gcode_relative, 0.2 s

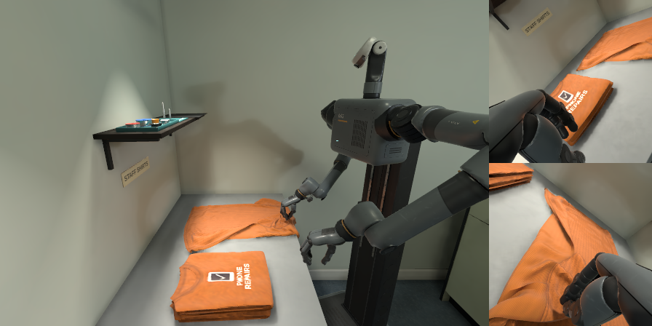R 282 -228 58, 1 0 -100, 90 -43 1, 0, tips 15 44 121, 24 52 125, 6 53 124, -13 52 122. L 420 252 203, 7 -6 -100, -80 59 -9, 28, tips 17 -24 124, 26 -69 125, 6 -69 125, -15 -69 121. Base. Camera 808 785 722, -26 -92 -29, -96 27 -2

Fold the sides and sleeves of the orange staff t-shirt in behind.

T1 G91 G1 X1.0 Y-6.6 Z14.9 A0.0 B0.0 C-4.6 S36.0
T1 M100 (thumb) -1.7 -21.0 1.7
T1 M100 (index) 1.0 18.2 1.0
T1 M100 (middle) 0.0 13.5 -0.4
T1 M100 (ring) -1.4 12.5 -1.1
T2 G91 G1 X0.0 Y0.0 Z0.0 A0.0 B0.0 C0.0 S28.2
